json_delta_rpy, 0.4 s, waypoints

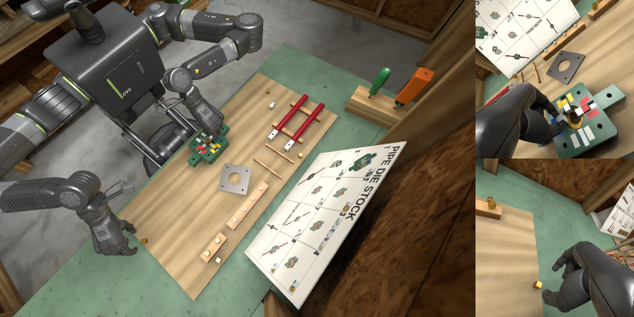R 503 -367 87, 0 0 -100, 83 -56 0, 22, tips 15 22 125, 15 73 126, 6 44 74, -10 41 66, -22 39 60. L 441 34 68, -8 0 -100, -100 -1 8, 0, tips 15 -38 124, 16 -60 125, 7 -45 62, -10 -42 56, -22 -42 51. Base. Camera 819 -164 742, -33 25 -91, 76 64 -10

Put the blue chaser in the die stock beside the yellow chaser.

{"right": {"position": {"x": 0.3, "y": 0.1, "z": -0.1}, "grip": 0.22, "thumb": {"thumb_x": 0.0, "thumb_y": -0.5, "thumb_z": 0.0}, "index": {"index_x": -0.1, "index_y": -0.5, "index_z": -0.1}, "middle": {"middle_x": -0.2, "middle_y": 0.0, "middle_z": 0.1}, "little": {"little_x": 0.2, "little_y": 0.0, "little_z": 0.1}}, "left": {"position": {"x": -4.5, "y": -0.1, "z": -7.0}, "rotation": {"roll": -0.2, "pitch": -7.1, "yaw": 0.0}, "grip": 0.01, "thumb": {"thumb_x": 1.1, "thumb_y": -10.8, "thumb_z": -3.7}, "index": {"index_x": 2.0, "index_y": 10.2, "index_z": -3.9}, "middle": {"middle_x": 0.0, "middle_y": -0.1, "middle_z": 0.0}, "ring": {"ring_x": -0.2, "ring_y": -0.3, "ring_z": 0.0}, "little": {"little_x": 0.4, "little_y": 0.0, "little_z": -0.2}}, "base": {"forward": 0.0, "left": -0.1, "turn_left": 0.0}}
